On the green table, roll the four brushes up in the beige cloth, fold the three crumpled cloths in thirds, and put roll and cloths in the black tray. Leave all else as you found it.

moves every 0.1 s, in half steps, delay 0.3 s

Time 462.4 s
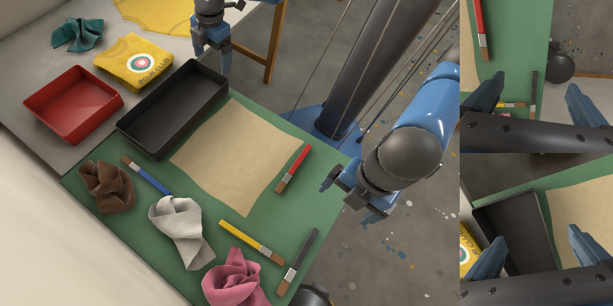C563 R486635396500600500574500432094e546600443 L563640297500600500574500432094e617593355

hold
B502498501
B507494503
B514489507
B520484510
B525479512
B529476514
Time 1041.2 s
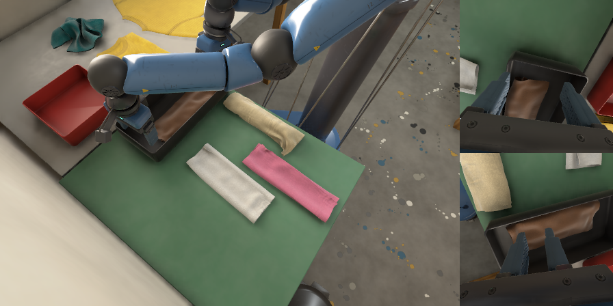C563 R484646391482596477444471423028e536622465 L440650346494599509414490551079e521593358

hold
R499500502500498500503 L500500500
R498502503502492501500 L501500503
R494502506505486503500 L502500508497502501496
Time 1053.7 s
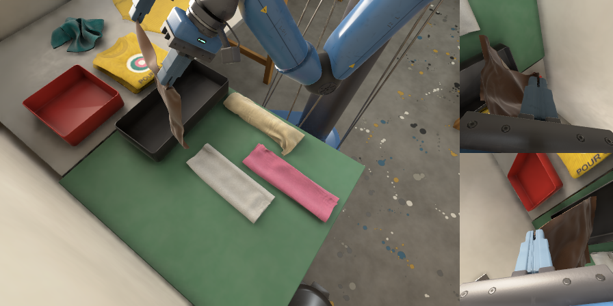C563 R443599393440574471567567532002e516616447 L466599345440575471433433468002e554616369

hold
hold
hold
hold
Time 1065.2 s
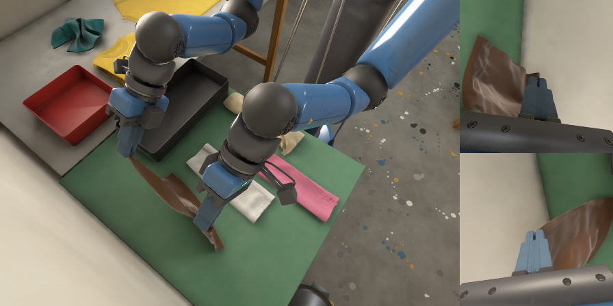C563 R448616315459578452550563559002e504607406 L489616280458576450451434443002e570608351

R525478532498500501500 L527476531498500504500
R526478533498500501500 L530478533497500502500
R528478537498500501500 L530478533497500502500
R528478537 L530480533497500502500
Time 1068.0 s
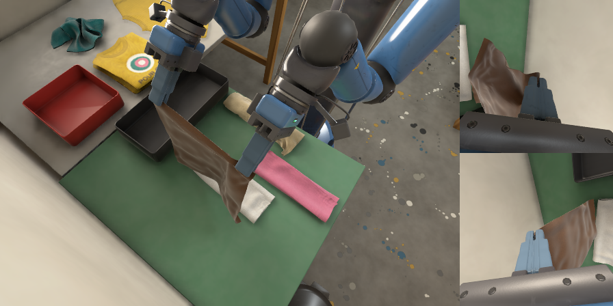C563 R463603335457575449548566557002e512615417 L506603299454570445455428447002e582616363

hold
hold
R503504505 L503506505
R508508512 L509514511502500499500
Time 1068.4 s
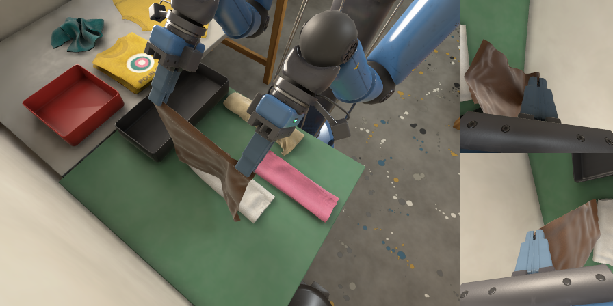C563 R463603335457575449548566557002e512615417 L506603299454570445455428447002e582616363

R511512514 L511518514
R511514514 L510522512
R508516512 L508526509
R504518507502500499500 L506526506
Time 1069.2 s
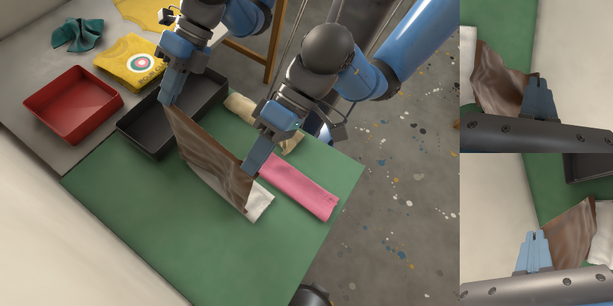C563 R466608338458575450549566557002e515617422 L508611302454570446454429447002e588619367

R495520496 L497524495
R493520493 L496520493
R492520491 L494520490
R490520488 L491520487502500499500
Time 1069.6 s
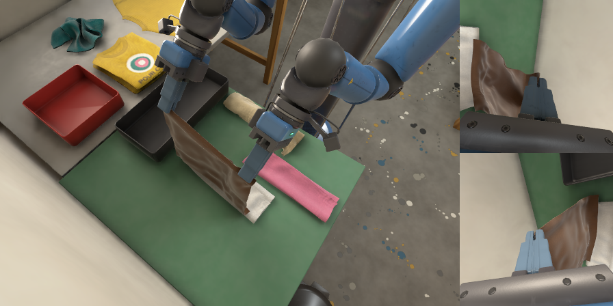C563 R465613337458575450549566558002e515618424 L507617301454571447454429446002e590619368

R486518485502500499500 L488518484503500498500
R485516484 L486516483502498496500
R485514484 L485514481
R485512484502502499500 L486512483502500499500
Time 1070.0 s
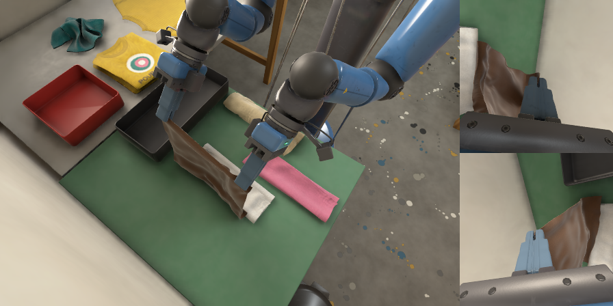C563 R463617335458576450549565558002e515618425 L505621299454572447453430446002e591619368

R485510484 L485510481503500498500
R483510480502500499500 L484510479
R482512479 L483510477502500499500
R481512477 L482508476502500499500
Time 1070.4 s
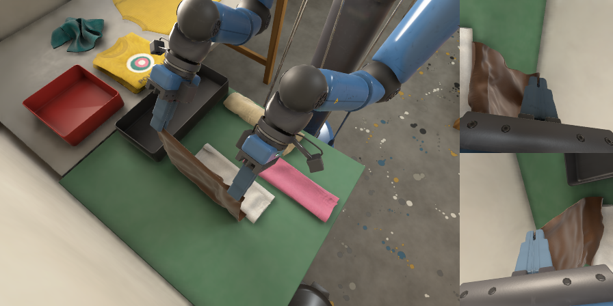C563 R459621330458577451550564558002e513616421 L502625294456574449452432444002e586618364

R481510477502500499500 L482508476501500497500
R481510477 L481506477501500497500
R482508479 L483506477502500499500
R483508480502500499500 L483504477502498499500
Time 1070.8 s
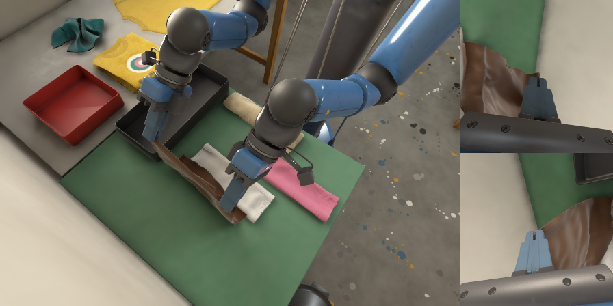C563 R456623326459577452550563559002e511615418 L498627290457575450451434443002e583616362

R484506482 L485504481502498499500
R486504485 L488502484502500499500
R489502490 L491502489
R493502493 L495500492
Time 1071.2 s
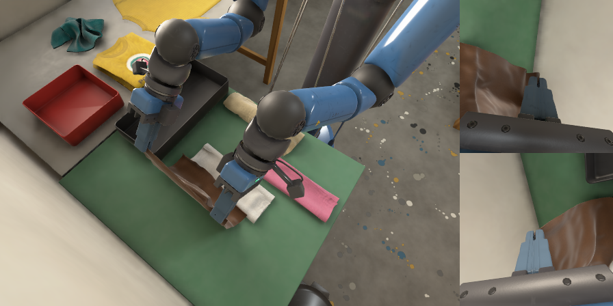C563 R452625321460578453551562560002e509613414 L494628285458576450451435442002e579614358

hold
hold
hold
hold
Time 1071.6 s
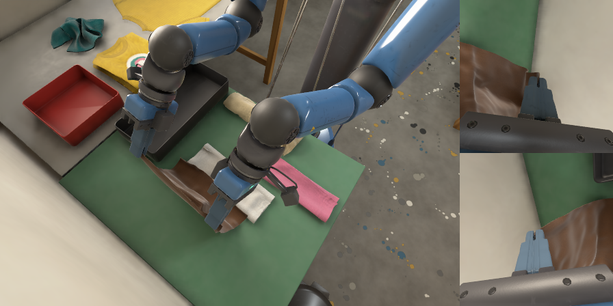C563 R450626318460578453551562560002e507611412 L492629282458576451450435442002e576612356

L500500500
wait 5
R495498496 L497498495
R492498491 L494498490
R487500487 L489500486
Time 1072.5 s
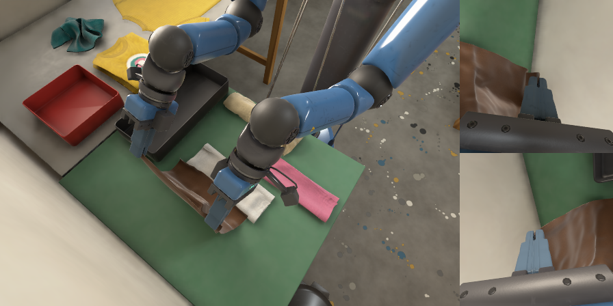C563 R450626319460578453551562560002e507611412 L492629282458576451450435442002e576612356

R484500482 L485500481
R482498479 L483500477
R482500479502500499500 L483498477
R482500479 L483498477
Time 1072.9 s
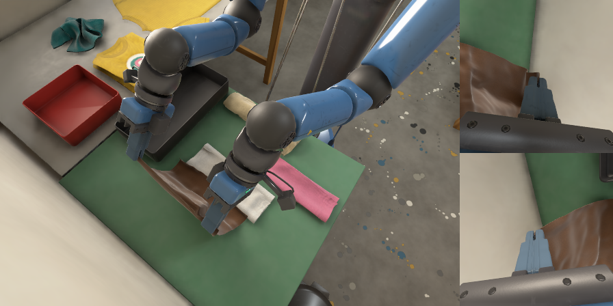C563 R448626316460578453551562560002e506610410 L490629280458576451450436442002e575611354

R482498479 L483498477
R483498480 L485498481
R485498484 L486498483
R490498488 L490498488
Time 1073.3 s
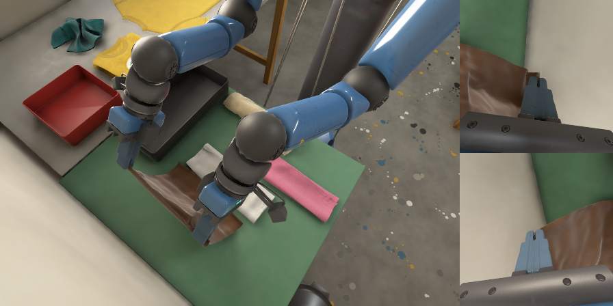C563 R444626311460579453551561560002e503607406 L486629275458576451450436442002e571608351

R493498493 L492498491
R496500498
hold
hold
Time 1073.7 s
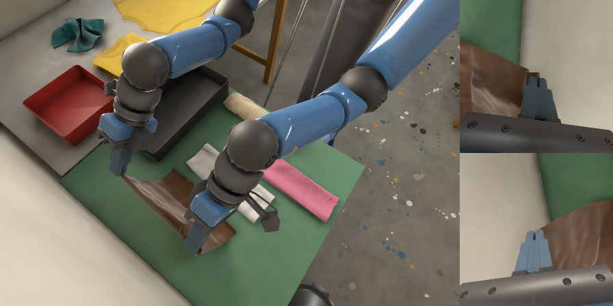C563 R441626308460579453551561560002e501604402 L483628272458576451450435442002e568606348

hold
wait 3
R496506498 L498506497498500501500
R493514493499500503500 L496512493495500503500
R489520490498502504500 L492516491492500505500
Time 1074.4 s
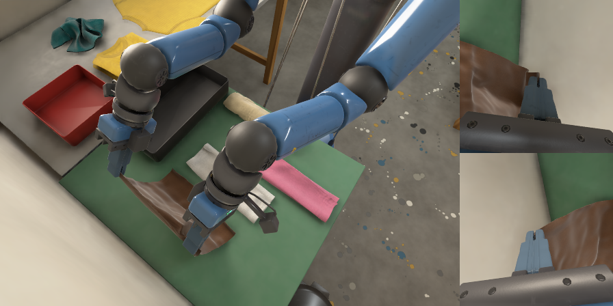C563 R440626307460579453551561560002e500604402 L483628271458576451450435442002e568605348

R488524489497502502500 L489520490491500508500
R487528487497502502500 L488522489489500509500
R485530488498500504500 L488524489489500509500
R485530488496500505500 L487526487491500508500
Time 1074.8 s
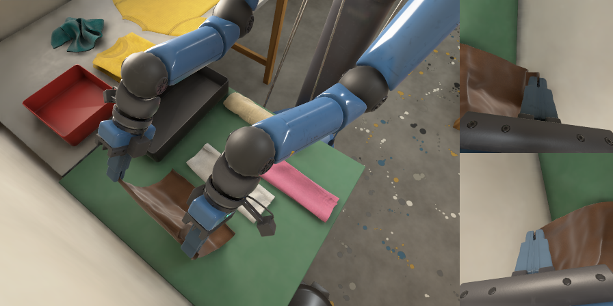C563 R439630306459578452551563559002e500604402 L481631270456573448452432445002e568606348

R487530487 L487528487490500506500
R488532489497502502500 L487526487490500506500
R489532490497502502500 L488528489493500507500
R490530492498502504500 L487526487494502506500
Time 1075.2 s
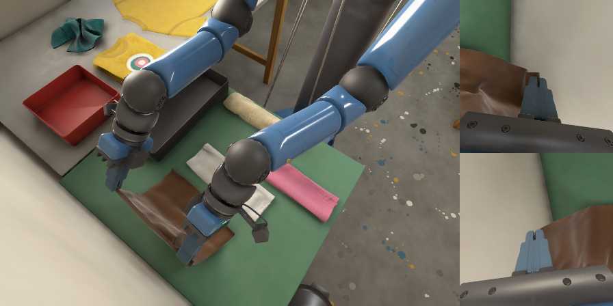C563 R436637303457576451550565557002e500603401 L478637267451566443457425450002e570607349

R490526492 L489524486495502503500
R493528493498500501500 L489524486497500502500
R491528494497500502500 L486526485498500504500
R491528494 L487528487498502504500
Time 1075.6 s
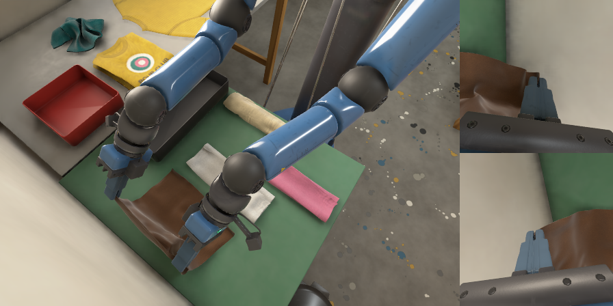C563 R433644300455574450549567555002e499602400 L475643264448561440460420455002e569607349

R494528494 L490528488497502502500
R496528498499502503500 L495528492
R499526498498500504500 L497528495498500501500
R504526502 L499528498
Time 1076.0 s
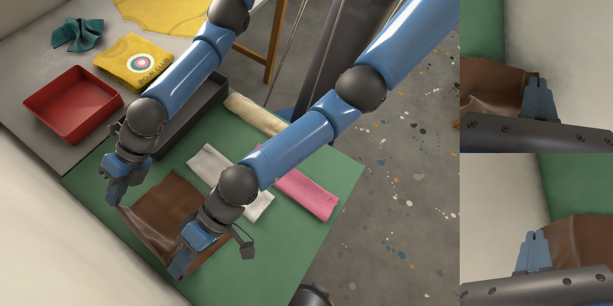C563 R431650299454573449549569554002e498600398 L472649261446558439461419457002e566604346

R505526508499500503500 L501528502
R508526509 L502528503
R512526511499500503500 L502526503
R514524515 L505524504
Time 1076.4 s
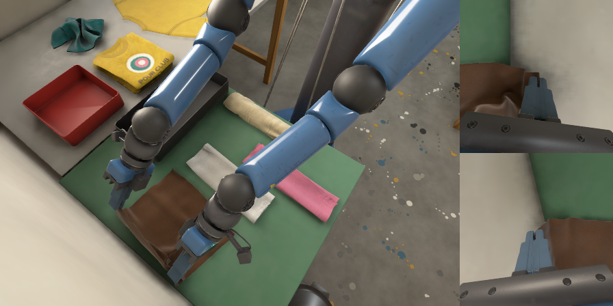C563 R431657299453571448547570553002e497600398 L471656260445557439461418458002e564601344

R515524516 L509524506
R515520516 L511522510
R517520520 L512518511
R520520520 L512516511
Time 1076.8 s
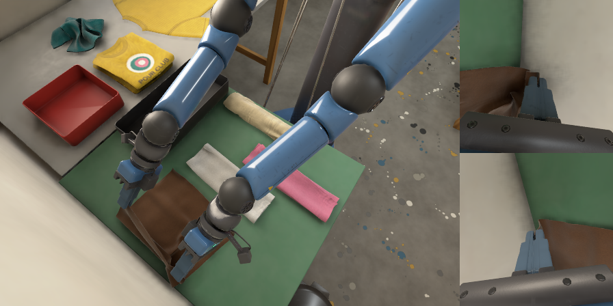C563 R434662301452570448546571553002e499602400 L472662261445557439461418458002e563600343

R523520521 L511514510
R521516518 L511512510
R516512514 L510508508
hold
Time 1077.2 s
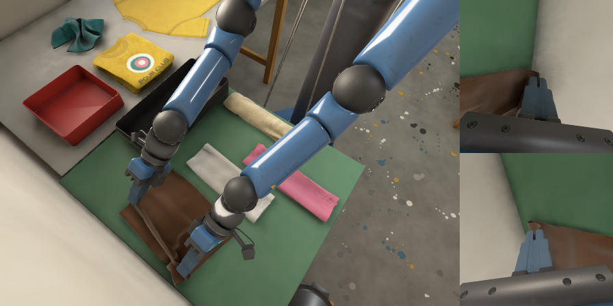C563 R438667305452570448546571553002e502606404 L474666263445557439461418458002e564602345

hold
R498500501
hold
hold
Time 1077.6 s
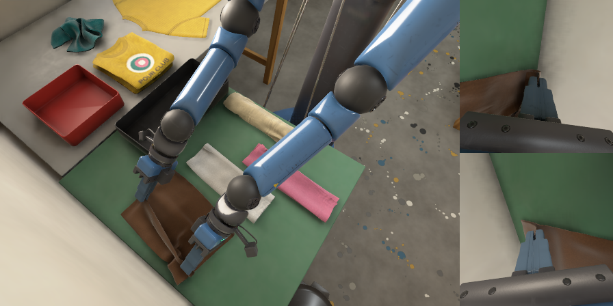C563 R441669307452570448546571553002e505608407 L476668265445557439461418458002e566604346

R501500502500500500510 L503500501500500500510
R501498502500500500508 L503502501502500499508
R501498502 L503504501
R502500503499500498513 L503502501502500499507
R502500503 L502502503
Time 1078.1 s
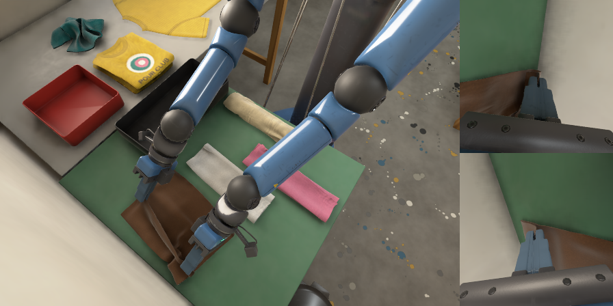C563 R441669308452570448546571553002e505608407 L476668265445558439461419457006e566604346

R502498503498500501508 L502502503502500499500
R502496503 L505502504
R505498504502500499508 L505500504502500499500
R505498504 L506502506
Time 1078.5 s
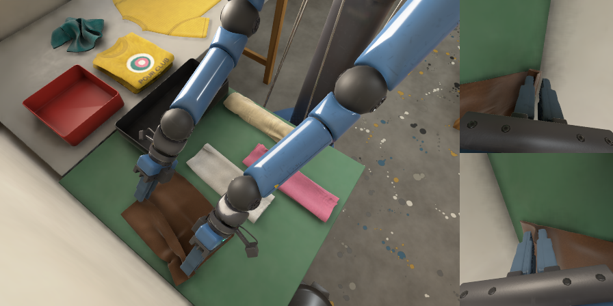C563 R441669308453570447547571553010e505609408 L476669265446559440460419456012e566604346

R506498506502502499500 L507500507502500499500
R507498507502502499500 L508500509503500498500
R508496509501500497500 L511498510
R509496511502500496500 L515500512502500499500
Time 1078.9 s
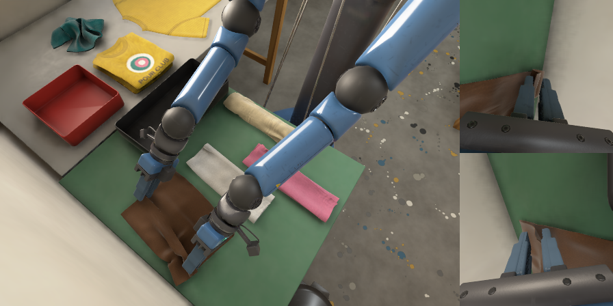C563 R442669309452571448548570553020e506610409 L478669266446560441459420455013e568605347

R510494512502500496503 L516500514503500498500
R512494511502500496500 L516498514503502498500
R513494513504500495505 L517498515505502497504
R516492514506500494500 L519498519507500496500
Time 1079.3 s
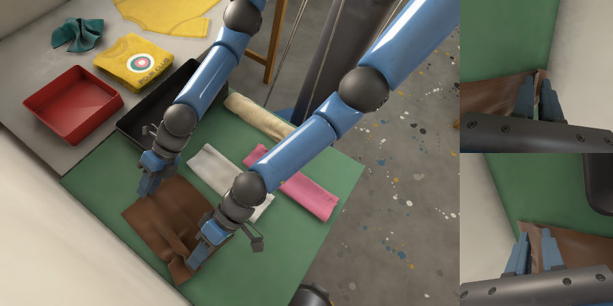C563 R444668311454573449549569554020e507611411 L480669268447562442459422454013e570607349

R516490514507500493507 L519492519507500493509
R517484515511500491500 L520486520513502487500
R520480516516500488504 L518478521517502482506
R521480518518498484500 L521476525522502479500
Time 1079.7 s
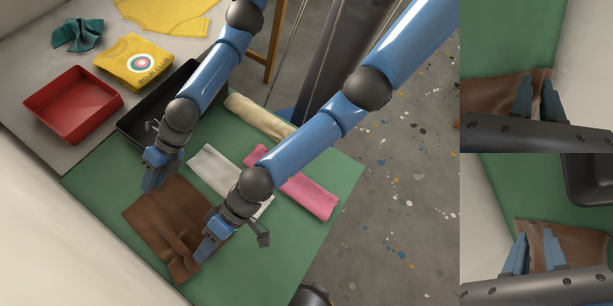C563 R447667314457576452552565556028e508612413 L484669272449566445456425451022e574610352

R522480517520496483500 L521476525523502476504
R521484518521498482500 L521480522523502476500
R521490518521498482504 L519486523524502478503
R519496519520498483500 L521494525525502477500
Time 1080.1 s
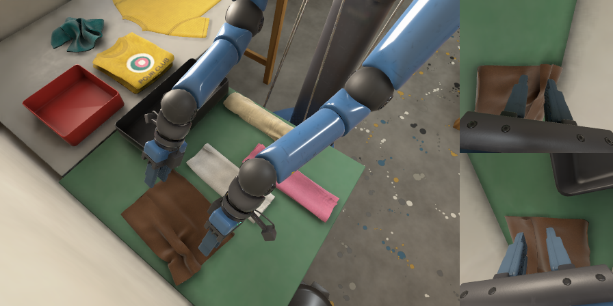C563 R451663318466585461557552563032e508612412 L489664277458580456446439442032e575611353

R520502520523496483500 L521498525524502475500
R520502520521496482500 L521502525524500475500
R521504522521498482503 L519502526524500475504
R520506520521498482500 L519502526523500476500
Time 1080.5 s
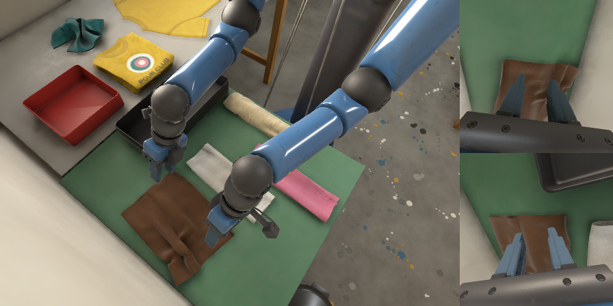C563 R456661322478594475562533571036e506609408 L493662282473592472436461434035e572608350

R518506517520496483500 L517502523520498480500
R516504514516496488500 L515502516518498484500
R511502510511498491500 L512502511513500487500
R506502506
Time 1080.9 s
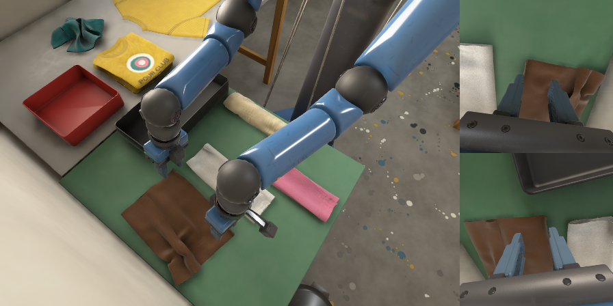C563 R460662326492599490563512577039e503606404 L497663288490599489431486429039e566603345

R501500502502500499500 L502500503
L499498503500500500500
hold
R500500500 L500502500
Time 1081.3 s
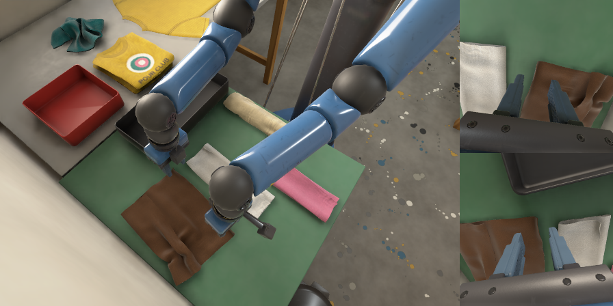C563 R462663328498600497562504578039e501603401 L499663290498600497430496428039e562600342

R500512500 L500512500502504499500
R500524500502498499500 L500524500502506499500
R500534500 L500532500502510499500
R500536500502498499500 L500538500502512499500
